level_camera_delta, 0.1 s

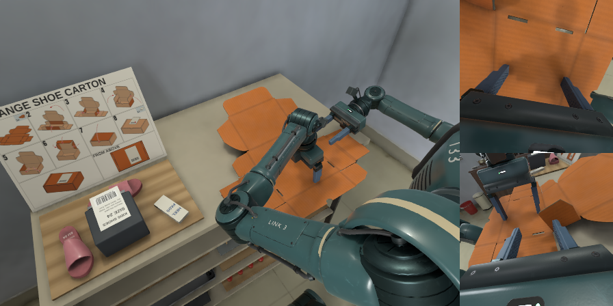R 283 644 666, -81 32 -48, -51 0 86, 60. L 204 680 562, 18 98 10, 49 0 -87, 100. Base. Camera 696, -3 73 68, 100 4 0

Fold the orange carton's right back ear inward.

R534502495499501501539 L499499499500500501501 B500500500
